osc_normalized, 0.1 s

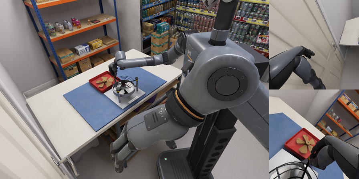R 532 -536 169, -1 1 -100, 58 -81 -2, 17, tips 16 30 124, 25 62 124, 6 64 125, -14 42 56. L 428 417 615, 0 0 -100, -100 0 0, 96, tips 17 13 122, 29 -106 123, 6 -107 125, -18 -107 121. Base. Camera 459 601 946, -6 -76 -65, -99 12 -5

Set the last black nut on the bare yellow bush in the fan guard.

[0.002, -0.002, 0.000, -0.003, -0.002, -0.320, 0.95, 0.000, 0.000, 0.000, 0.000, 0.000, 0.000, 0.000, 0.000, 0.000, 0.000, 0.000, 0.000, 0.000, 0.000, 0.000, 0.000, 0.000, 0.000, -1.00, 0.000, 0.000, 0.000, 0.000, 0.000, 0.000, 0.000, 0.000, 0.000, 0.000, 0.000, 0.000, 0.000, 0.000, 0.000]
